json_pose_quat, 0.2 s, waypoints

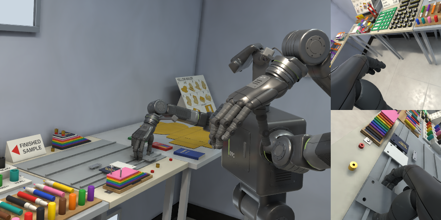R 304 -422 21, 0 0 -100, 74 67 0, 55, tips 15 10 125, 24 81 126, 6 80 126, -10 41 66, -22 39 60. L 380 493 355, 0 0 -100, -100 0 0, 96, tips 15 12 123, 21 -106 124, 4 -106 125, -13 -107 122, -28 -104 102. Base. Camera 788 1195 556, -32 -93 -19, -95 31 10
{"right": {"position": [0.304, -0.422, 0.021], "rotation": [0.001, 0.403, 0.915, 0.002], "gripper": 0.055, "thumb": [0.015, 0.010, 0.125], "index": [0.024, 0.081, 0.126], "middle": [0.006, 0.080, 0.126], "ring": [-0.010, 0.041, 0.066], "little": [-0.022, 0.039, 0.060]}, "left": {"position": [0.380, 0.493, 0.355], "rotation": [0.000, 0.707, -0.707, 0.000], "gripper": 0.096, "thumb": [0.015, 0.012, 0.123], "index": [0.021, -0.106, 0.124], "middle": [0.004, -0.106, 0.125], "ring": [-0.013, -0.107, 0.122], "little": [-0.028, -0.104, 0.102]}, "base": [0.000, 0.000, 0.000]}

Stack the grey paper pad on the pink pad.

{"right": {"position": [0.304, -0.422, 0.023], "rotation": [0.000, 0.408, 0.913, 0.002], "gripper": 0.039, "thumb": [0.016, 0.023, 0.123], "index": [0.023, 0.075, 0.125], "middle": [0.006, 0.075, 0.124], "ring": [-0.010, 0.041, 0.063], "little": [-0.021, 0.039, 0.058]}, "left": {"rotation": [0.001, 0.707, -0.707, 0.000]}}
